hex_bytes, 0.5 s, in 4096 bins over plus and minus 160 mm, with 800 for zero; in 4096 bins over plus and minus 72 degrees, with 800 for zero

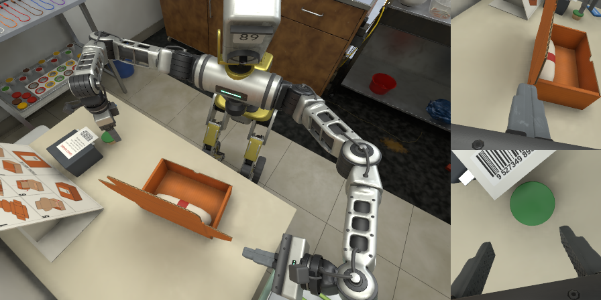R -385 659 469, 1 100 -1, -45 1 89, 77. L 70 542 49, -81 51 29, 34 0 94, 0. Base. Camera 728, 3 86 51, 100 -3 0

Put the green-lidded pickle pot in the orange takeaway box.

86A87B89A7F87FA7E94BD800800800800800800FFF800800800
